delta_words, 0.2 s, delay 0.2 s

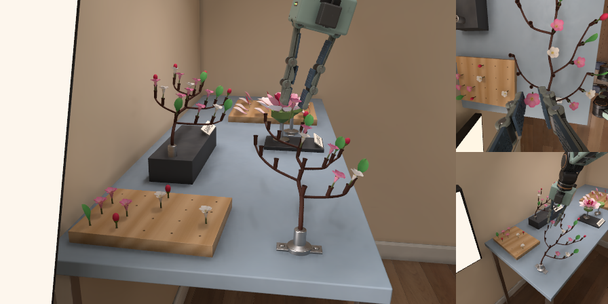R 127 148 783, -23 97 0, 96 23 13, 25. Base. Camera 401, 0 31 95, 100 -1 0

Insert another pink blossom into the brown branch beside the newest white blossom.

R right 43 down 56 away 12 tipnear 3 cw 14 tipleft 1 close 2 B500500500
